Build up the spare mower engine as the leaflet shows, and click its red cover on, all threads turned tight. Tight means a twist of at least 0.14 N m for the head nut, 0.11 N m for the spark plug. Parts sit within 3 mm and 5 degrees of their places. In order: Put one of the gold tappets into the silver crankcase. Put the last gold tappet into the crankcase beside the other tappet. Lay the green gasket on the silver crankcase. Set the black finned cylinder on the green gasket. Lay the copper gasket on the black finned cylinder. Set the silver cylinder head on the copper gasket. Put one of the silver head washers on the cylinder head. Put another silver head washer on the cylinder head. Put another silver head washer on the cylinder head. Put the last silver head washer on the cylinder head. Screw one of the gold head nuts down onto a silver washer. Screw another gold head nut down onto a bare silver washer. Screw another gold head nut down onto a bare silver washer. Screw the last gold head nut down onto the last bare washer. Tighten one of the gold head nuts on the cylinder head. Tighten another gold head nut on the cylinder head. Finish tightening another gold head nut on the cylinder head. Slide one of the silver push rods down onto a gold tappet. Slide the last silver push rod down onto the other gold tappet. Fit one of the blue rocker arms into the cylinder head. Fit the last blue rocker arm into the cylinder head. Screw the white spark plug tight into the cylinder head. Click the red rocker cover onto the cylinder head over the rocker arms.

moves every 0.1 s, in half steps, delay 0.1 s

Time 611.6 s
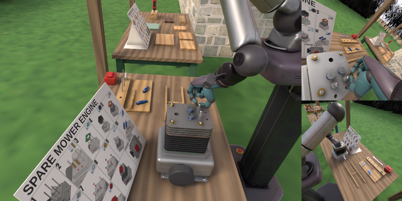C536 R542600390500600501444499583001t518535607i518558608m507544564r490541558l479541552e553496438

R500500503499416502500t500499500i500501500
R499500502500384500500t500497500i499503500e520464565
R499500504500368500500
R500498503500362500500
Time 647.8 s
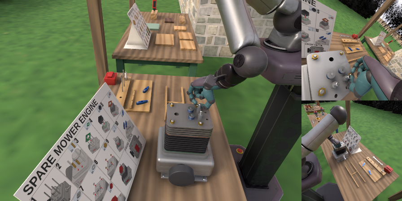C536 R543601390500600500443499582001t518535606i519558608m506544564r490541558l479540553e551500440

R502500501500458500500t500502499i500497499m500500501r500500501l500500501
R502500501500416500500t500499500i500501500e511474544
R499500502498382499500t500497500i500502500
R500500503500366500500i500502500
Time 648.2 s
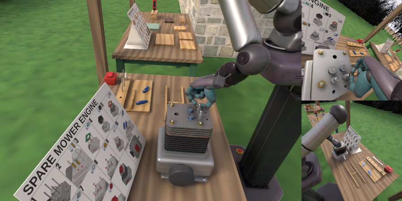C536 R542601390500600500424500565002t518535606i518559608m506544565r490541559l478541553e552498442

R500498503499362502500t500499500
R502498504499368502500i500502500m500500501e536464609
R504496505499404502500i500501499m500499505r500500502l500500502
R504496505499444502500
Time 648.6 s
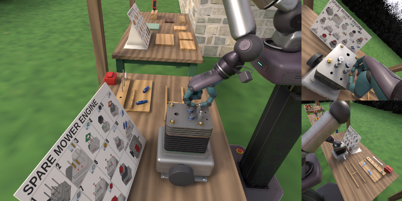C536 R542601390500600500400500498004t518533606i518562608m506544566r490541559l478541553e556492456

Rm500500504
Rt500499500m500500504r500500502l500500502
hold
R502500501500500500500r500500502
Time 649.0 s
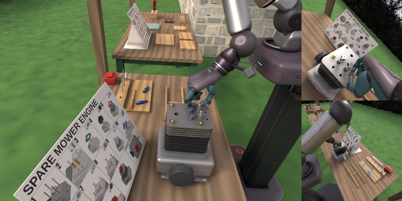C536 R542601390500600499402500482004t518533606i518562608m506543572r490541562l478541556e559490463

Rm500501502r500500502l500500502
R502500501500502500500t500505500i501495500r500500504l501498503
R502498501500506500500
R502498501500530500500i500495500
R503498502500568500500t500498500i500499499e477520442
